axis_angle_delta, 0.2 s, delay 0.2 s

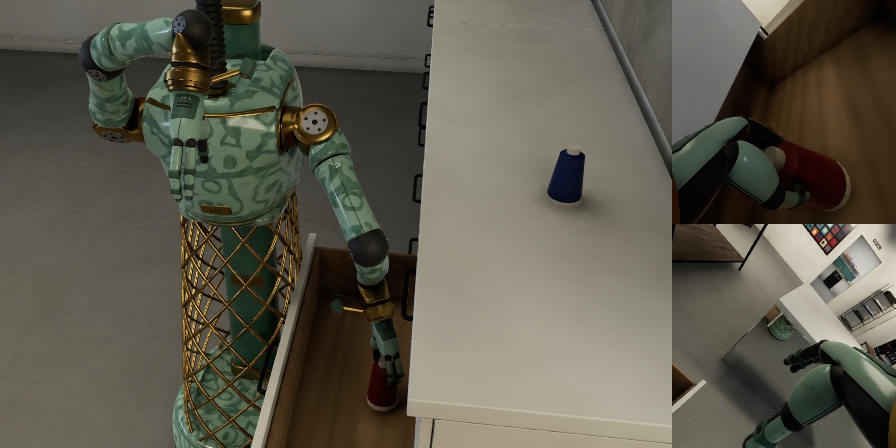R 388 62 1077, 0 0 -100, 100 0 0, 81, tips 13 -10 103, 18 89 104, 3 90 105. L 173 339 503, 0 0 -100, -83 -55 0, 40, tips 13 -13 104, 17 -66 105, 3 -65 105. Camera 1272 376 1631, -81 -10 -57, -13 99 1

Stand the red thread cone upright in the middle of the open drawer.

right position: 0.0 0.0 0.0; rotation: 0.70 -0.71 0.05 0.1
left position: 0.0 0.0 -0.7; rotation: -0.18 -0.08 0.98 0.1; gripper: 2.5; thumb: 0.1 -1.9 -0.4; index: 0.0 1.3 -0.2; middle: 0.0 0.7 -0.2
